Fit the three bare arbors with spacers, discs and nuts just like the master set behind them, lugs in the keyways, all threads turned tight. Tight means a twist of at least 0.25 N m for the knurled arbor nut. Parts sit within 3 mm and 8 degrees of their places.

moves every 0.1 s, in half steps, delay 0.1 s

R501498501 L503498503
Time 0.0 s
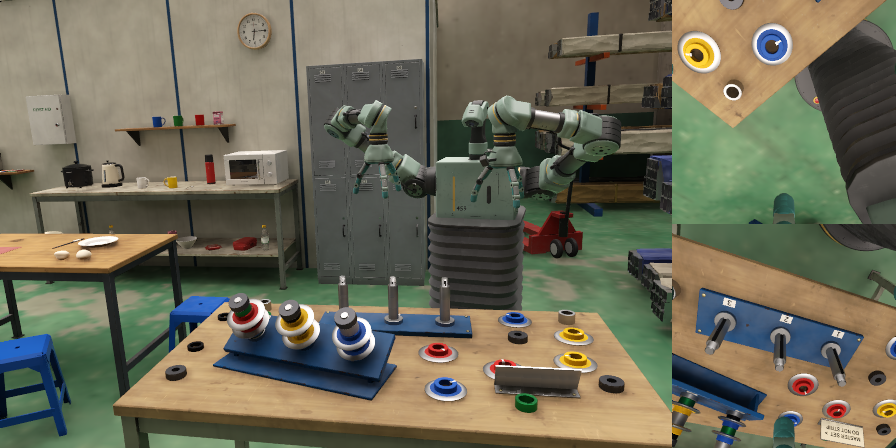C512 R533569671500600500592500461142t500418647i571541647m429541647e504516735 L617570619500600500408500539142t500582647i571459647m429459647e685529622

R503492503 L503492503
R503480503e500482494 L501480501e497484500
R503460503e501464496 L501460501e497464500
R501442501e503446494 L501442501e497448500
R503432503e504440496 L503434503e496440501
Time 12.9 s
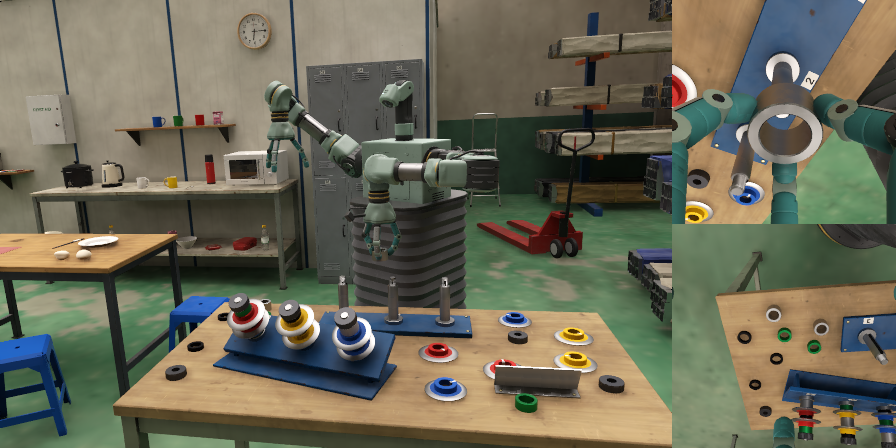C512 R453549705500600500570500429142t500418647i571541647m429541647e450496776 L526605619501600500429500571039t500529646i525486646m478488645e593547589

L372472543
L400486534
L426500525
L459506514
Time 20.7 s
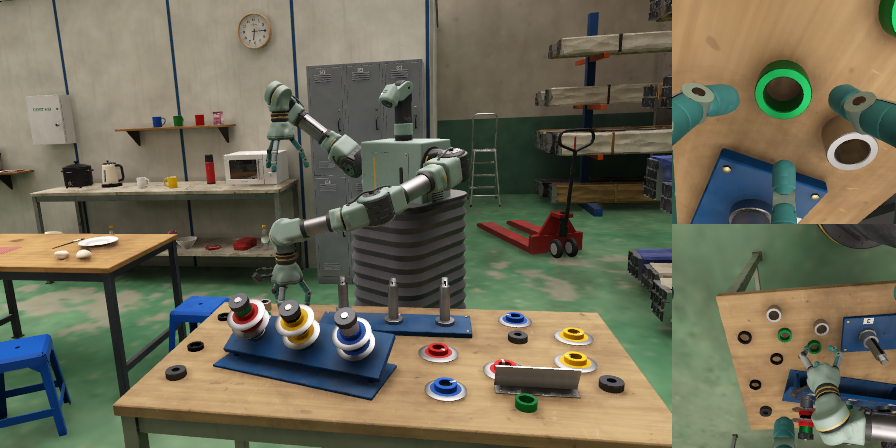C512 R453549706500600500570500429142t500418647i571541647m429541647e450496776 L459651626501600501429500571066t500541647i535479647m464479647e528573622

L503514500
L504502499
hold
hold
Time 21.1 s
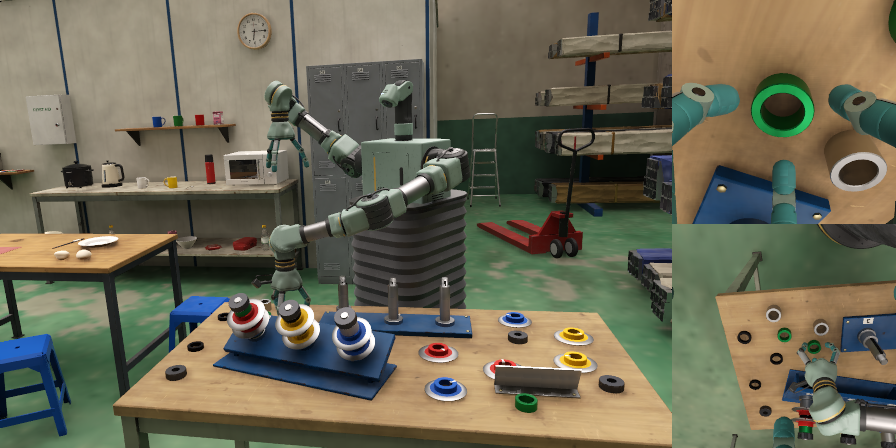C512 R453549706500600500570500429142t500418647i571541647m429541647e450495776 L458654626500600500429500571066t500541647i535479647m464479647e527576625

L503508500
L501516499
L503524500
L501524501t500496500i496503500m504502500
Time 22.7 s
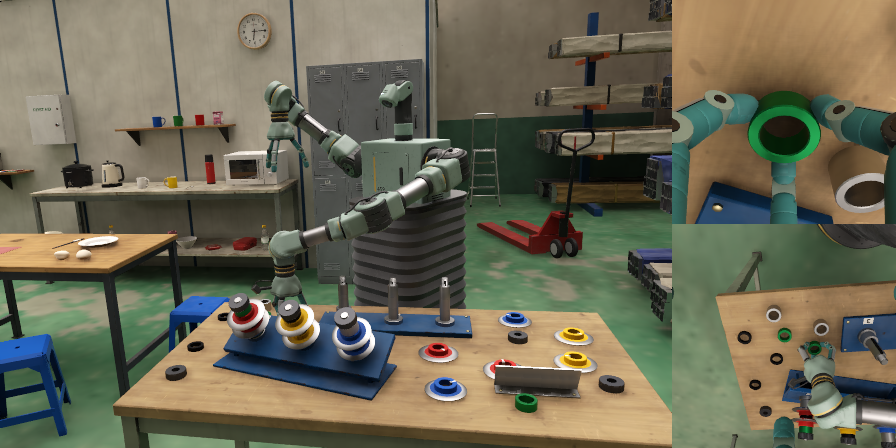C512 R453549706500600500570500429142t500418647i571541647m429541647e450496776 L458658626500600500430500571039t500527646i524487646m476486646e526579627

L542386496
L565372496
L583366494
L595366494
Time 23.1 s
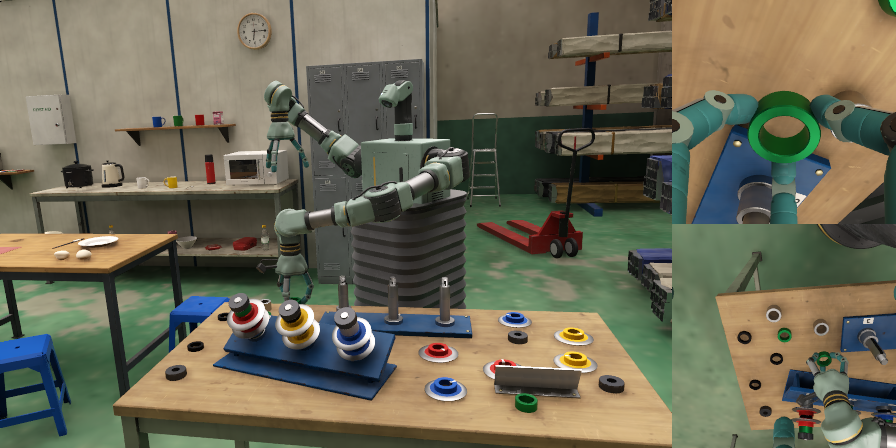C512 R453549706500600500570500429142t500418647i571541647m429541647e450496776 L464640625499600500430500571039t500527646i524487646m476486646e532569616

L606376494
L619392495
L634418493
L648444490e619474437
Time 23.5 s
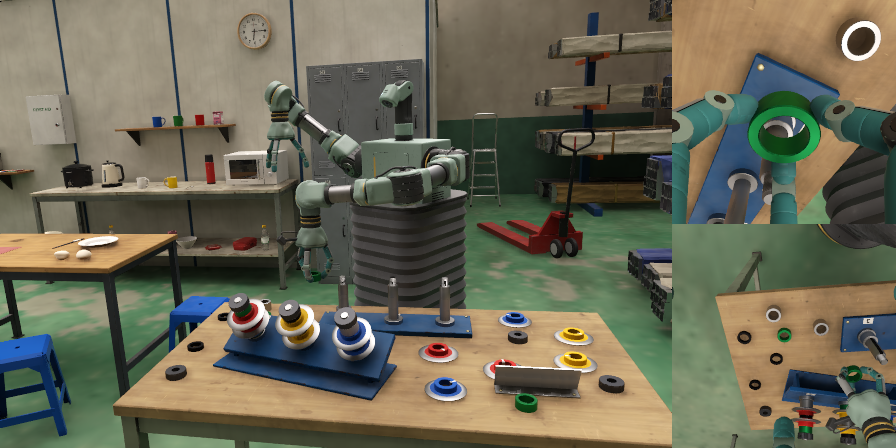C512 R453549706500600500570500429142t500418647i571541647m429541647e450496776 L481620624499600499430500571039t500527646i524487646m476486646e547556603

L658466488
L662480490
L662488490
L660490490
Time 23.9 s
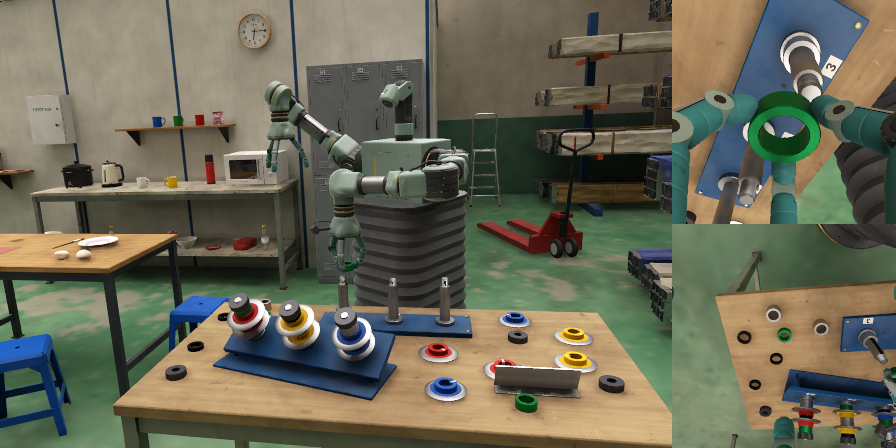C512 R453549706500600500570500429142t500418647i571541647m429541647e450496776 L507615622499600499429500571039t500527646i524487646m476486646e568552593

L650492491
L631498493
L602512495
L569530497
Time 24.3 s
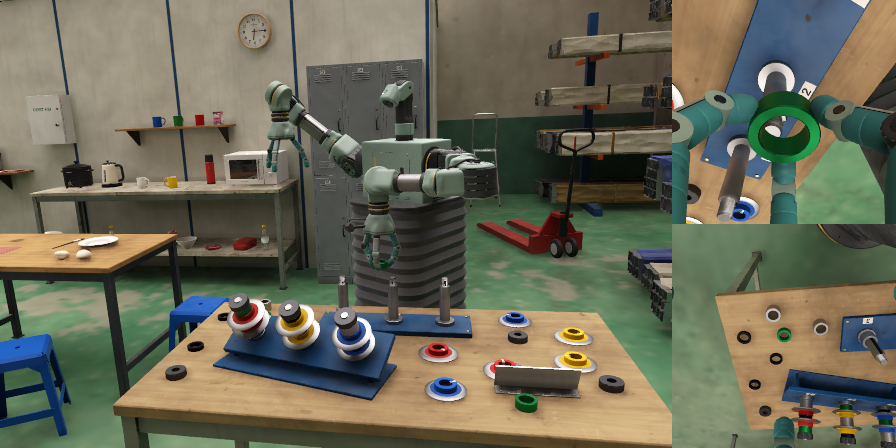C512 R453548706500600500570500429142t500418647i571541647m429541647e450496776 L530614620499600500429500571039t500527646i524487646m476486646e591552589

L541544498
L521546501
L510542501
L503540503
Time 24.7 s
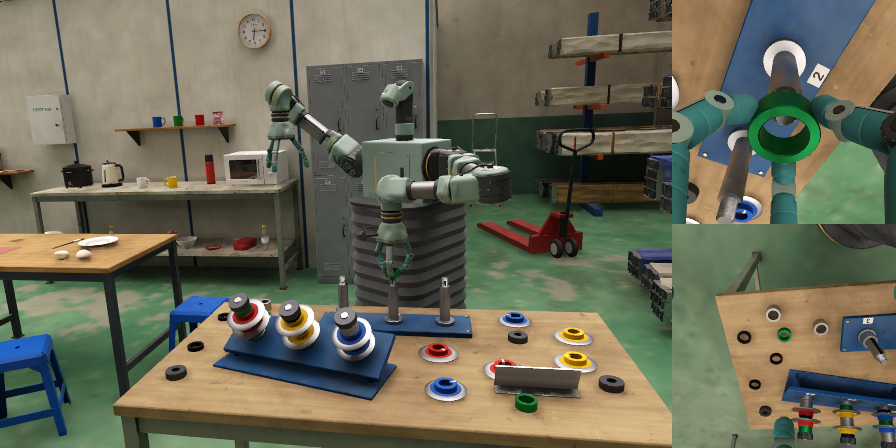C512 R453549705500600500570500429142t500418647i571541647m429541647e450496776 L537621619500600500429500571039t500527646i524487646m476486646e600555589

L501530501
L501518501
hold
hold
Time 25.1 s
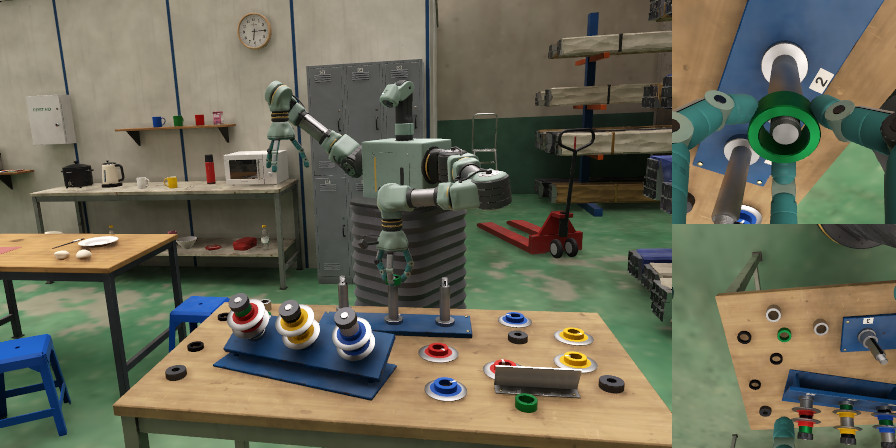C512 R453549706500600500570500429142t500418647i571541647m429541647e450496776 L538626619500600500429500571039t500527646i524487646m476486646e600558589

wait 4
L500498503
hold
hold
hold
L500502503t500479490i474515485m525516485
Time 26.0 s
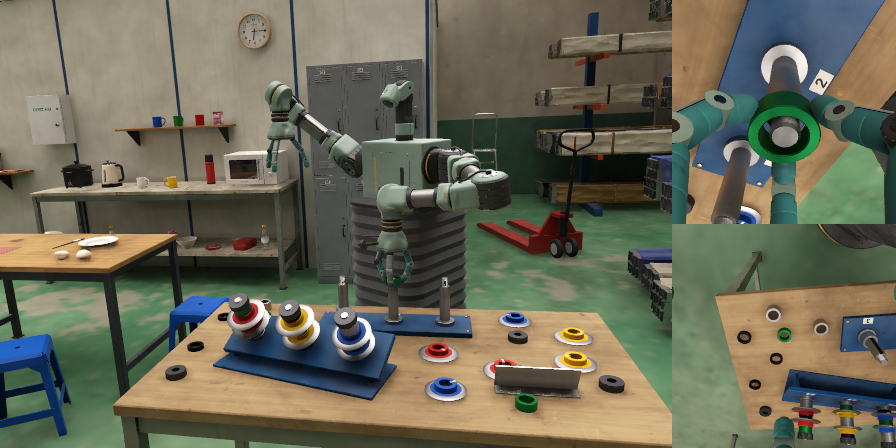C512 R453549706500600500570500429142t500418647i571541647m429541647e450496776 L537627620500600500429500571039t500527646i524487646m476486646e600559589

L500510503
L500516503
L503516503
L501510501t500478490i472515484m526517485
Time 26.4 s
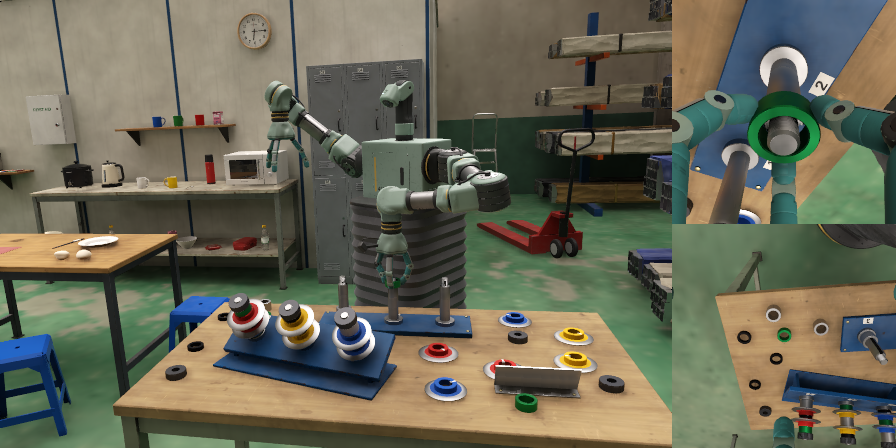C512 R453549706500600500570500429142t500418647i571541647m429541647e450496776 L537629620500600500429500571038t500527646i524487646m476486646e600560589

L501504501
hold
hold
hold
L501514501
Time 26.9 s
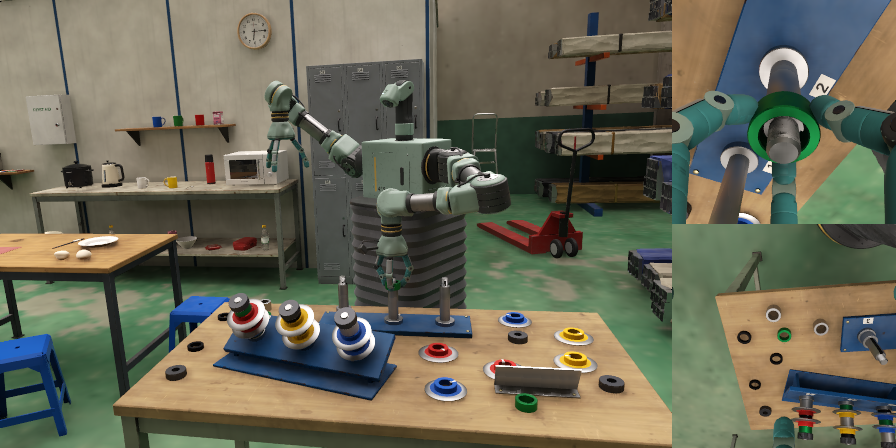C512 R453549706500600500570500429142t500418647i571541647m429541647e450496776 L537630620500600500429500571038t500527646i523486646m476486646e600561589

L501534501
L503562503
L503578503
L501578501
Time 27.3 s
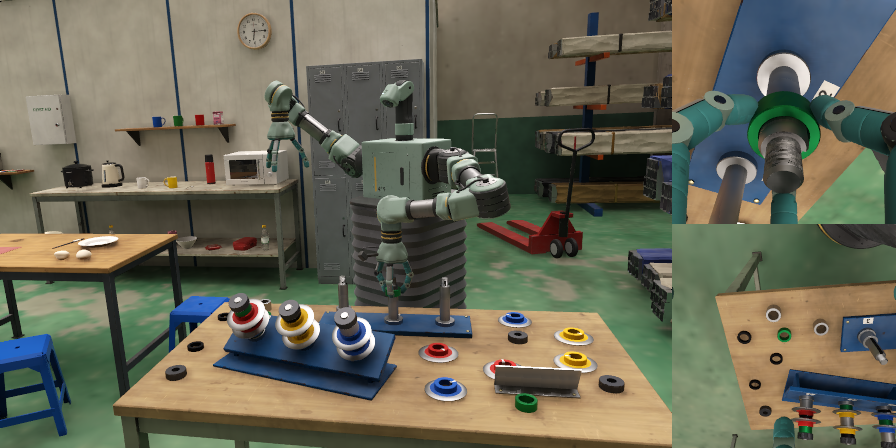C512 R453549706500600500570500429142t500418647i571541647m429541647e450496776 L537637620500600500430500571038t500527646i524486646m476486646e599564589

L501566501t500484493i479512489m520513489
L501542501t500494498i492504497m507505497
Lt500501500i501500500m499500500
Lt500502500i502499500m499499500
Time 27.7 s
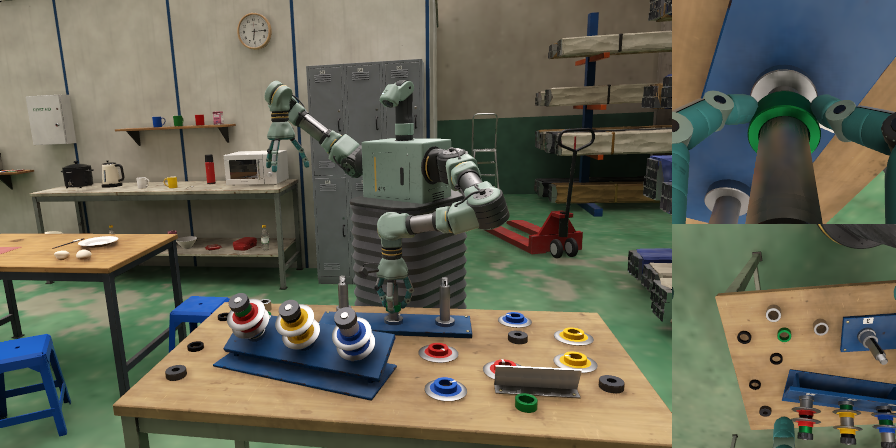C512 R453549706500600500570500429142t500418647i571541647m429541647e450496776 L537648620500600500429500571040t500528646i524486646m475486646e599570590

Lt500503500i503499500m498499500
Lt500504500i503498500m497498500
Lt500510500i509494500m491494500
hold
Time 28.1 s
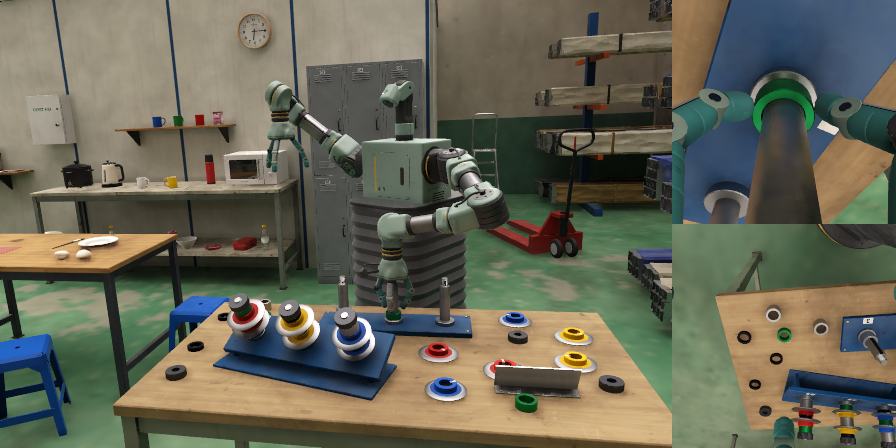C512 R453549706500600500570500429142t500418647i571541647m429541647e450496776 L537648620500600500429500571047t500532646i527484646m473484646e599571591

Lt500507500i507496500m493496500
hold
L503486503
L503462503500498500500
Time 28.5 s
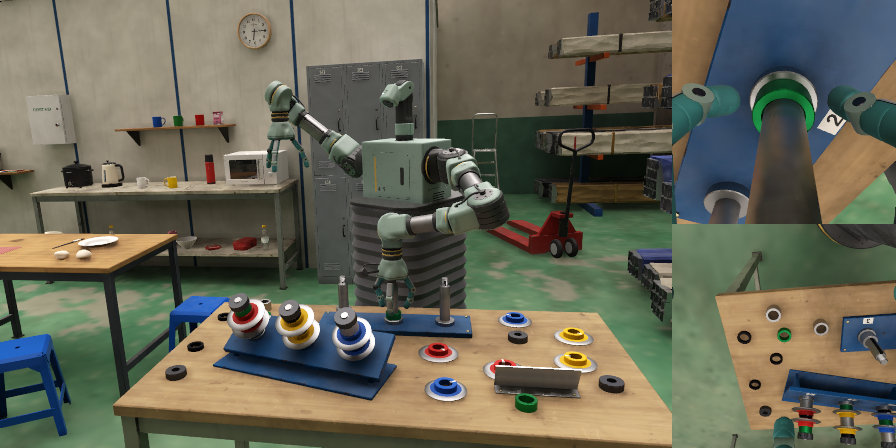C512 R453549706500600500570500429142t500418647i571541647m429541647e450496776 L537648620500600500429500571065t500540646i535480646m465480646e599571590

L501426501500496500500
L501390501500494500500
L503370500500492500500
L506366500500490500500
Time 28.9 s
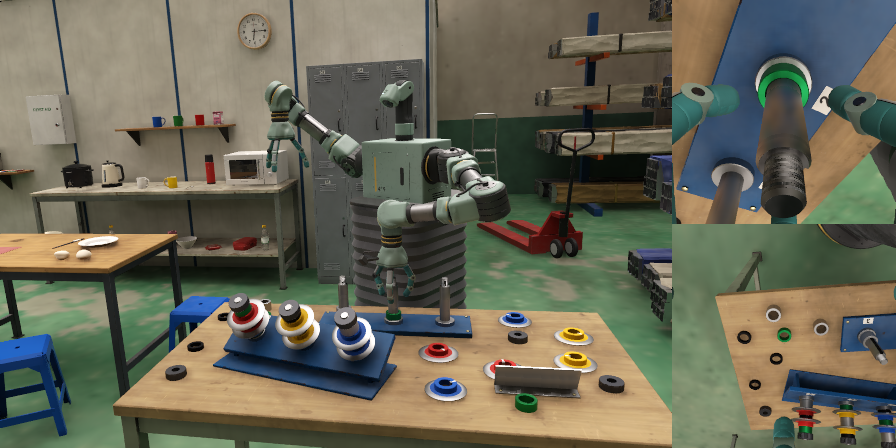C512 R453549706500600500570500429142t500418647i571541647m429541647e450496776 L537635620500600500428500569065t500540646i535479646m465480646e599566590

L517384494500490500500
L534414482500490500500
L560448463500490500500
L588478446500490500500
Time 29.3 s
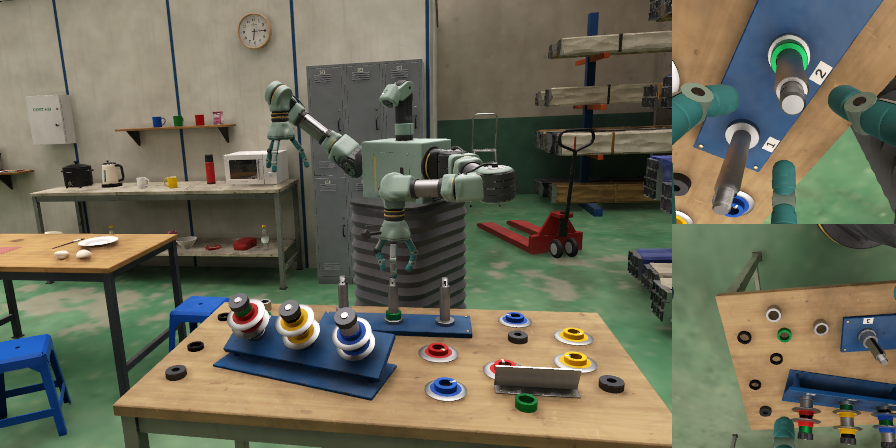C512 R453549706500600500570500429142t500418647i571541647m429541647e450496776 L540618618499600500424499565065t500540646i535480646m465480646e603555589

L613496429500490500500
L630506420501490499500
L641510414500490497500
L643512412499490499500
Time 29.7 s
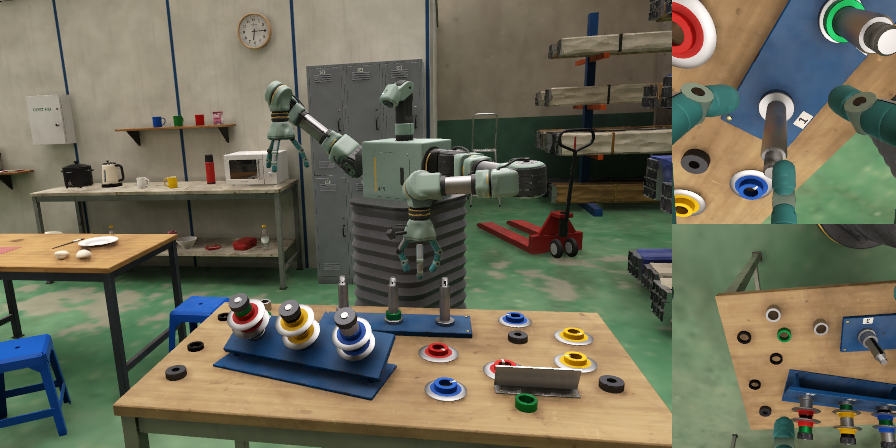C512 R453549706500600500570500429142t500418647i571541647m429541647e450496776 L558617606499600500420499561065t500540646i535480646m465480646e625553593

L640520412499490499500
L637534415500490500500
L636546417500490500500
R500498503 L634554415499490499500
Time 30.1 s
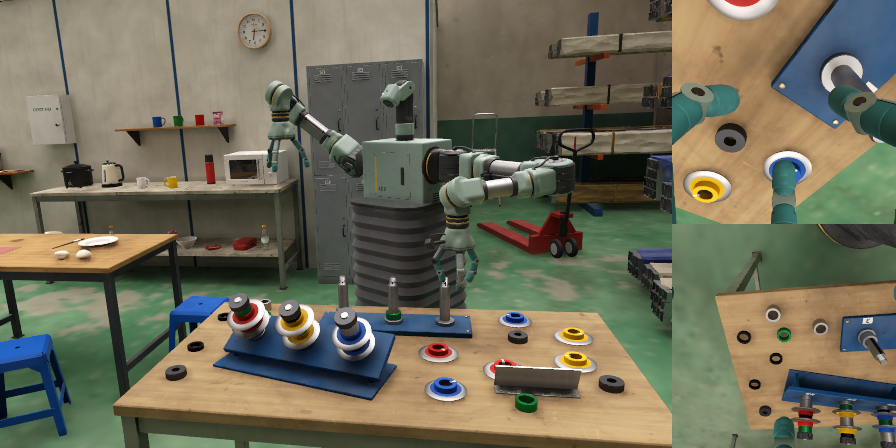C512 R453548706500600500570500429142t500418647i571541647m429541647e450496776 L581621591499600501417499556065t500540646i535480646m465480646e648554605

L634556415499490499500
L633558417499490499500
L634558418499490499500
L634558418497492500500
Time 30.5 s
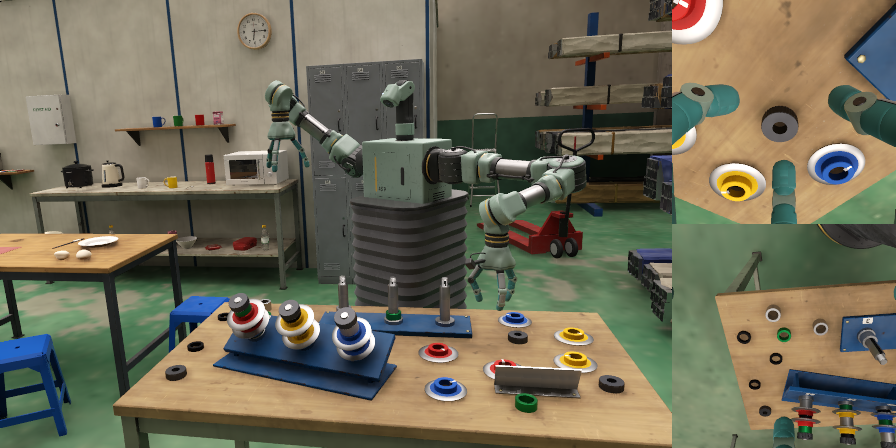C512 R454548705500600500570500429142t500418647i571541647m429541647e450496776 L603631577500600501414499551065t500540646i535480646m465480646e659554614

L633558417497492500500
L631558418497490500500
L627558420499490499500
L619556426499490499500
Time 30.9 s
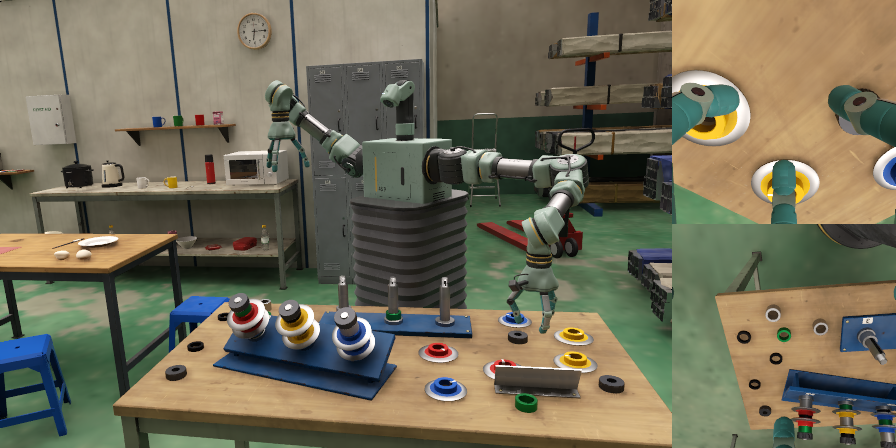C512 R454548705500600500570500429142t500418647i571541647m429541647e450496776 L625641563499600501411499546065t500540646i535479646m465480646e661554617

L601554439499492499500
L574552455
L546542472
hold
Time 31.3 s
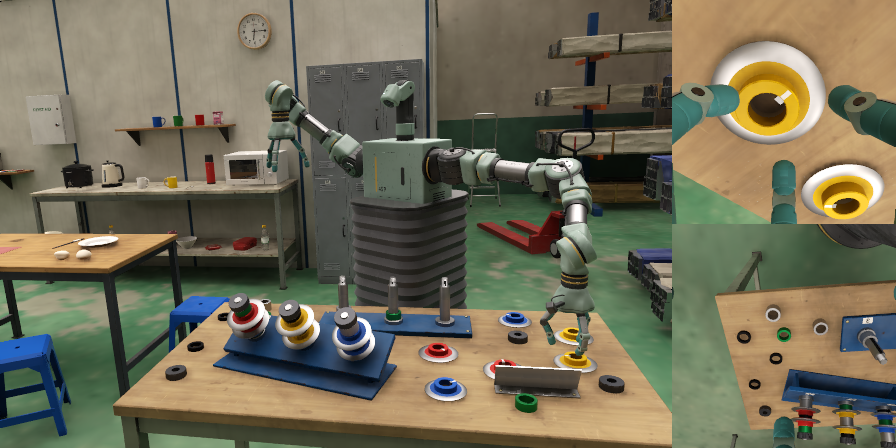C512 R454548705500600500570500429142t500418647i571541647m429541647e450496776 L641651553499600501410499543065t500540646i535479646m465480646e657556612

hold
hold
hold
hold
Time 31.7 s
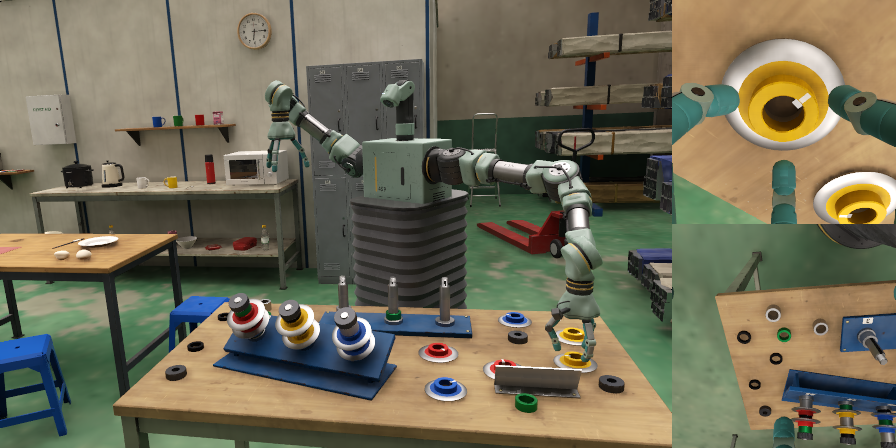C512 R453548705500600500570500429142t500418647i571541647m429541647e450496776 L642654551500600500410500543065t500540646i535479646m465480646e655558610

hold
hold
hold
L499496504
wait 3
L501506501
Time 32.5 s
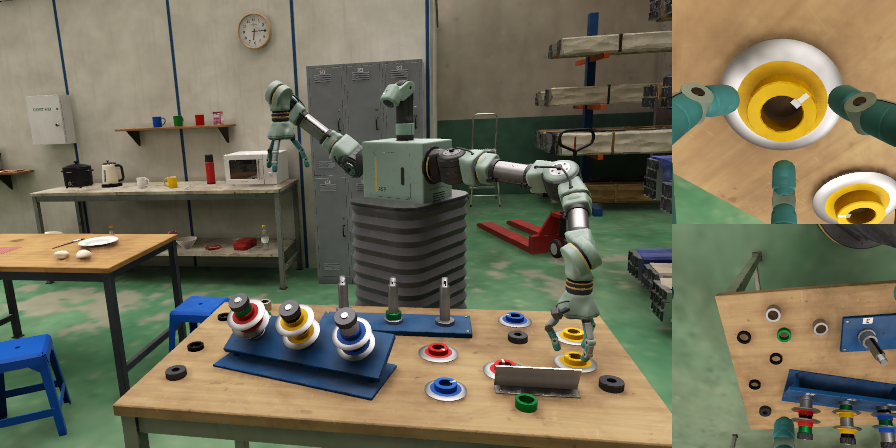C512 R454548705500600500570500429142t500418647i571541647m429541647e450496776 L642654552500600500410500543065t500540646i535479646m465480646e655558611

L501514501
L501522501
L499522501t500497500i497502500m503502500
L499518501t500489500i490506500m510506500
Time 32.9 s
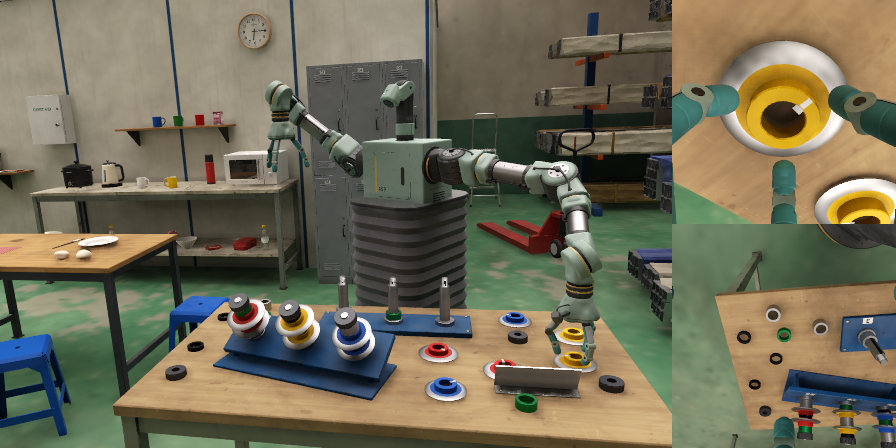C512 R454548705500600500570500429142t500418647i571541647m429541647e450496776 L642656551500600500410500543065t500540646i535480646m465480646e654558610

L500512503
Li494504500m506503500
Lt500495499i491505498m508505498
Lt500484494i480512491m520512491
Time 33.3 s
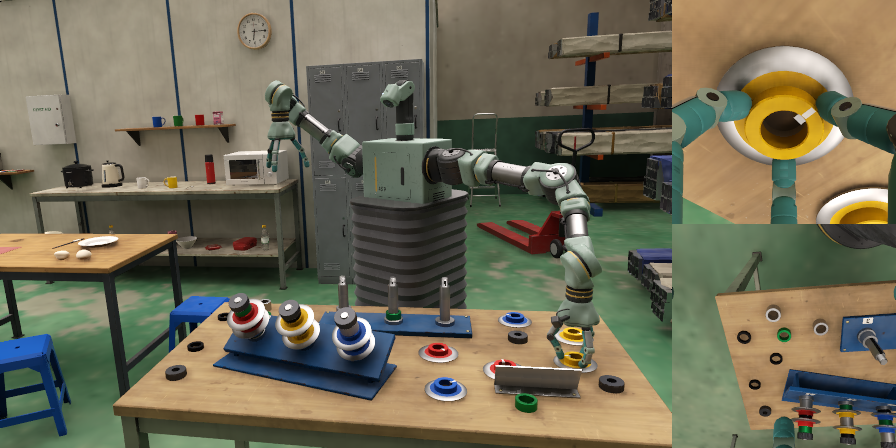C512 R453548706500600500570500429142t500418647i571541647m429541647e450496776 L642658551500600500410500543048t500532646i528484647m472484646e653559609

Lt500475489i468518482m531518482
L500500503t500474488i468518481m532518481
Lm531518482
L499488504
L496468507500504500500
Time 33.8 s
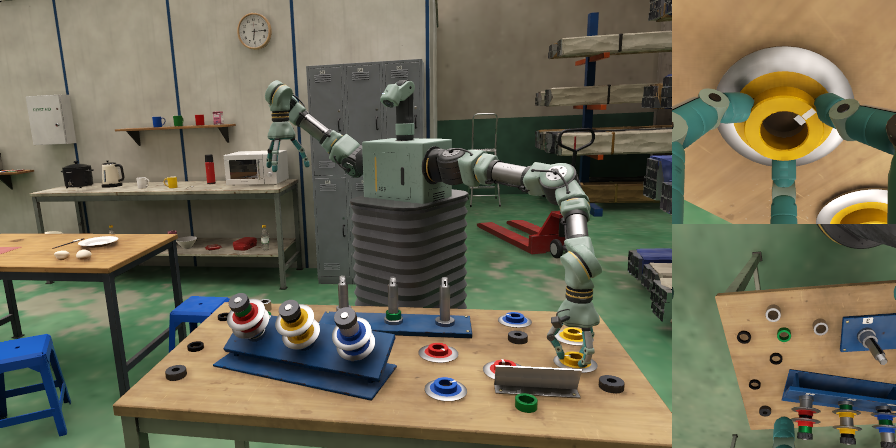C512 R454548705500600500570500429142t500418647i571541647m429541647e450496776 L642659551500600500410500543043t500530645i526485645m474485645e652560609

L483446514500512500500
L461426529499526501500
L432416548497538500500
L404416566499546499500
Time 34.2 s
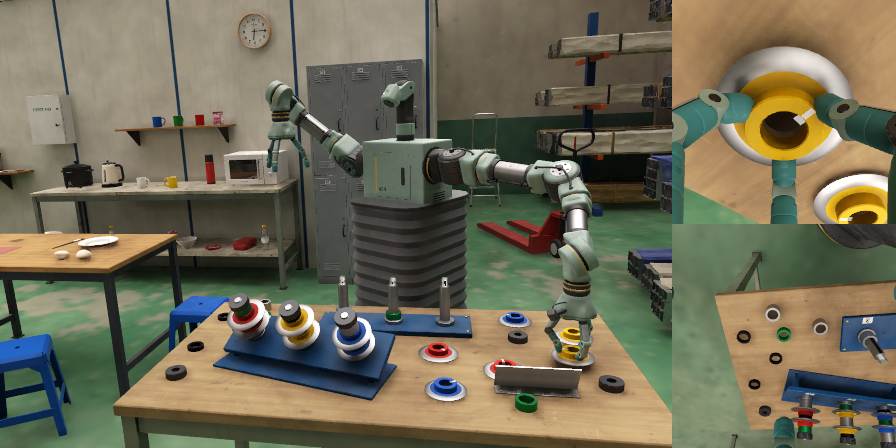C512 R454548705500600500570500429142t500418647i571541647m429541647e450496776 L640653553500600500412500548043t500530645i526485645m474485645e656557611

L385420576500550500500
L377424582500552500500
L374426584500552500500
L373426586500552500500
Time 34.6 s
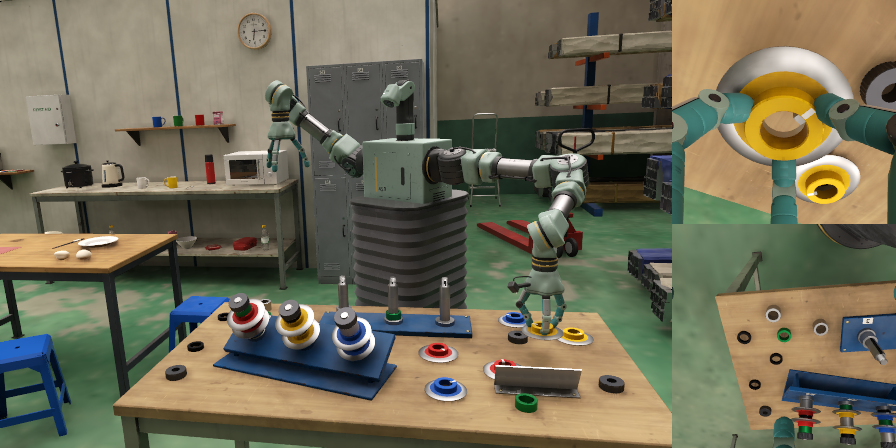C512 R453548706500600500570500429142t500418647i571541647m429541647e450496776 L623641564500600500429500570043t500530645i526485645m474485645e661553616

L373426586500550500500
L372426587501550501500
L372426587501550501500
L373428589500550500500
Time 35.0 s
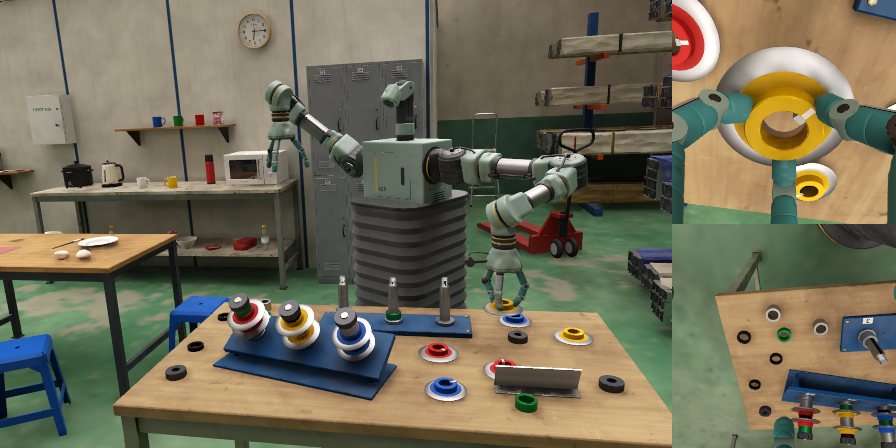C512 R454548705500600500570500429142t500418647i571541647m429541647e450496776 L602629578500600499452501588043t500530645i526485645m474485645e660553615

L372430587500552500500
L372434587500552500500e412506432
L369444590500552500500e393502427
L367458592500550500500e374500426
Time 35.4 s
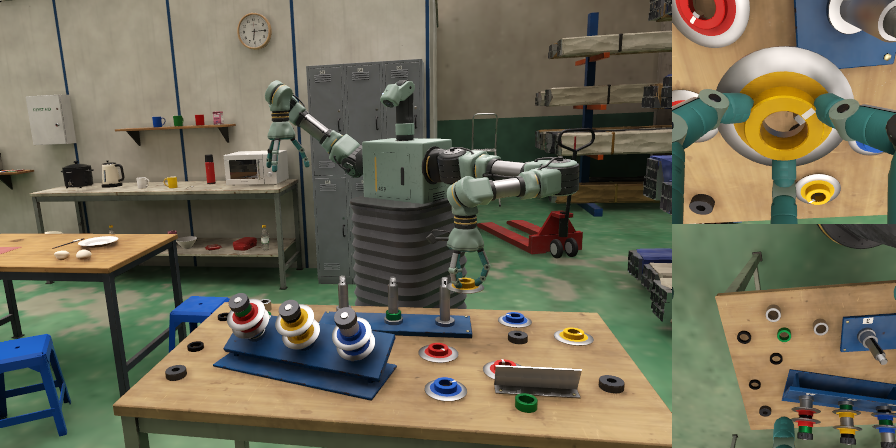C512 R453548705500600500570500429142t500418647i571541647m429541647e450496776 L581619592500600499480501598043t500530645i526485645m474485645e649555606

L365472595500550500500e356500428
L363480593500550500500
L369482590500550500500
L380486584501550501500
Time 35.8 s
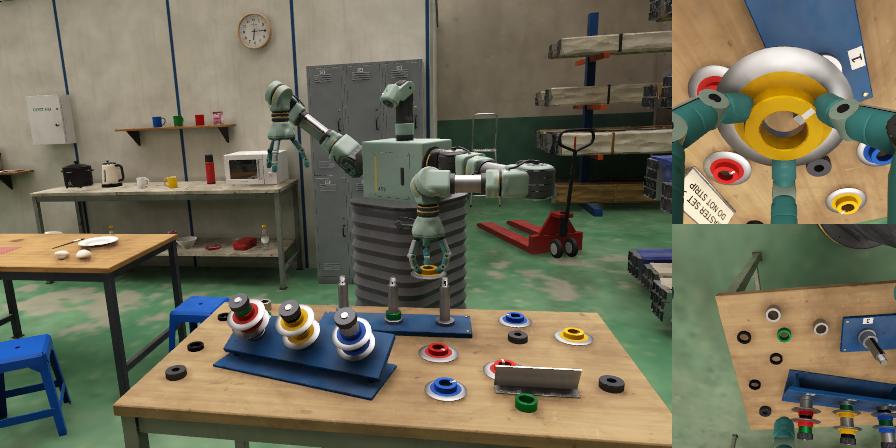C512 R453549705500600500570500429142t500418647i571541647m429541647e450496776 L558614606500600499509501600043t500530645i526485645m474485645e627555594

L402500570501544501500i470519482m530519482
L429520551501534501500
L457536533500520500500
L479542519500510500500
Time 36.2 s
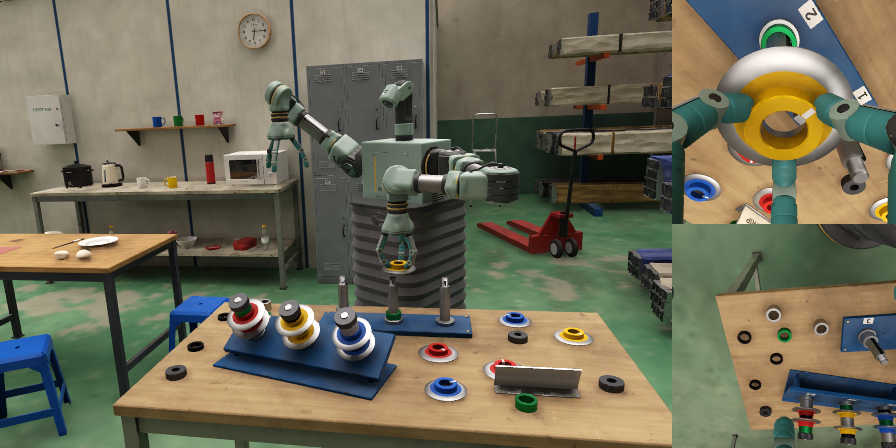C512 R453549706500600500570500429142t500418647i571541647m429541647e450496776 L540614618500600499534501594043t500530645i526485645m474485645e604556589

L492540509
L499538501
L500530500
hold
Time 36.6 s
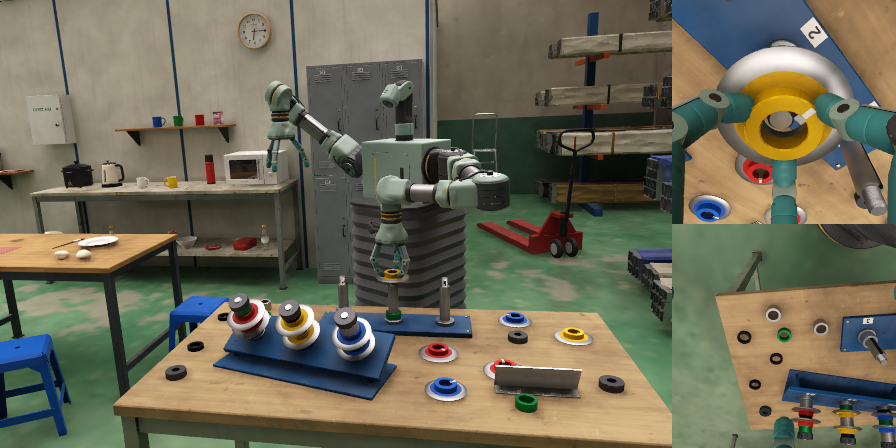C512 R453548706500600500570500429142t500418647i571541647m429541647e450496776 L537622620500600499538500593043t500530645i526485645m474485645e600560589

hold
hold
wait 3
L503494503
hold
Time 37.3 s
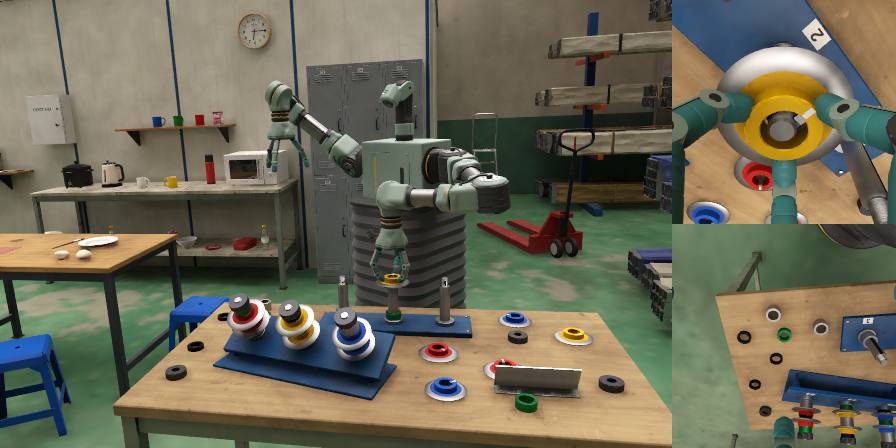C512 R453548706500600500570500429142t500418647i571541647m429541647e450496776 L537625620500600499538500593043t500530645i526485645m474485645e600562589

hold
L503496500
L503498497500502500500
L503502497
L503508497
L503514500
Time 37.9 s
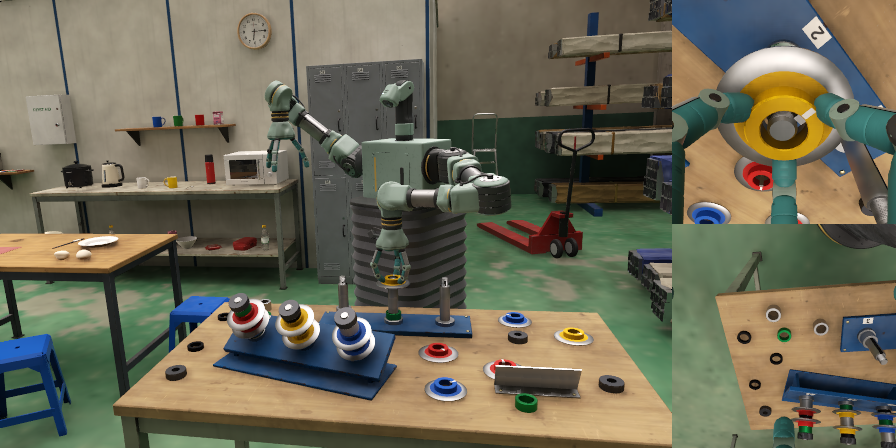C512 R453548706500600500570500429142t500418647i571541647m429541647e450496776 L538626620500600500539500592043t500530645i526485645m474485645e600562589

L501520501
L504536501
L503552500
L503570500
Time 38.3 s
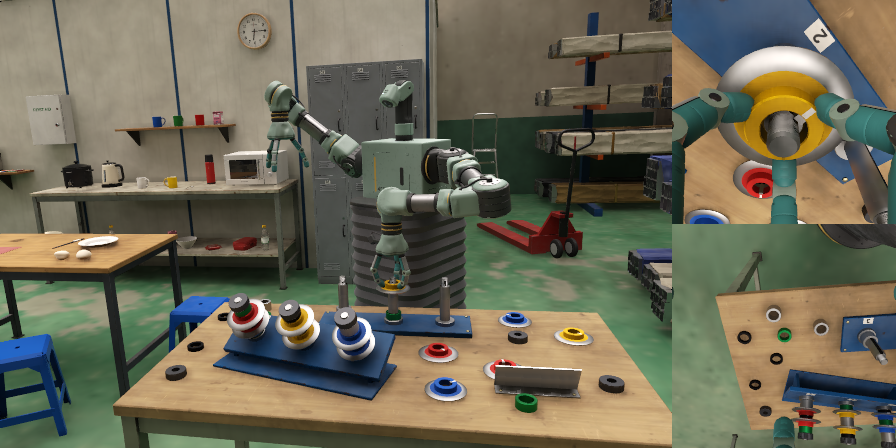C512 R453549706500600500570500429142t500418647i571541647m429541647e450496776 L537630620500600500539500592043t500530645i526485645m474485645e601564589

L503580500
L504572501
L503560500t500481492i476514488m523515488
L503536500t500493498i491505497m508505497
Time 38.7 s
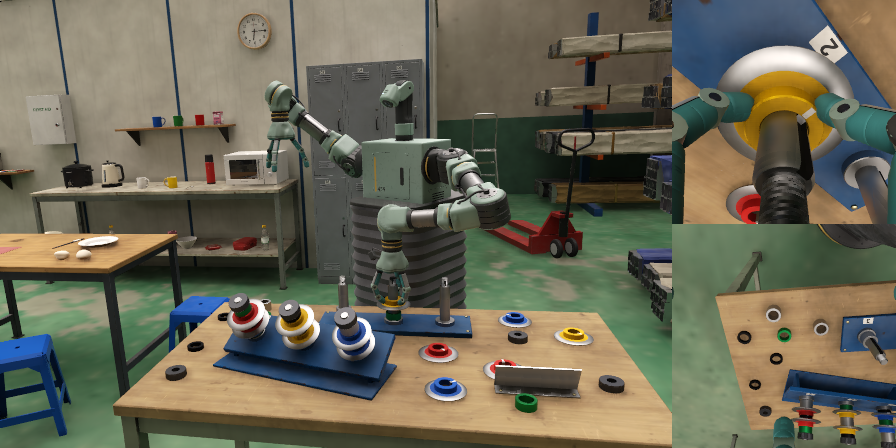C512 R453549706500600500570500429142t500418647i571541647m429541647e450496776 L537643620500600500539500592043t500530645i526485645m474485645e600571591

L503518500t500501500i501500500m499500500
Lt500502500i502499500m498499500
Lt500503500i502498500m498498500
Lt500503500i503498500m497498500
